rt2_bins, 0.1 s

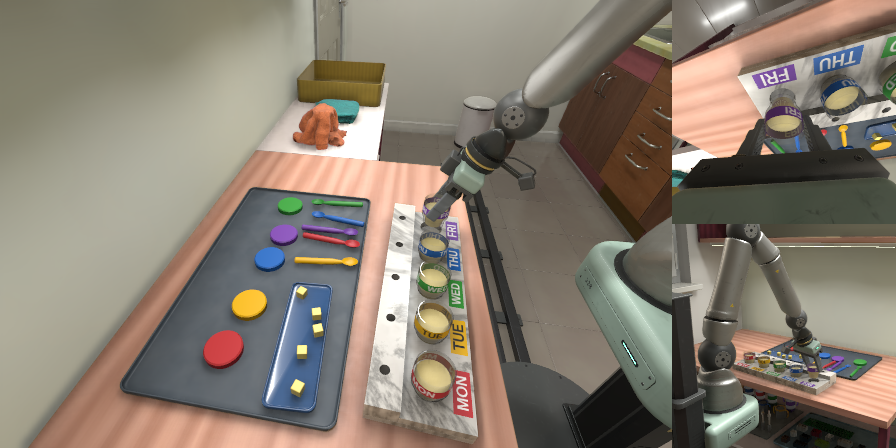R 417 -134 87, 39 -11 -91, 26 96 0, 52. Base. Camera 549 442 491, 10 -77 -63, -99 -13 1

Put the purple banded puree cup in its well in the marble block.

0 128 128 126 128 128 128 143 128 128 128
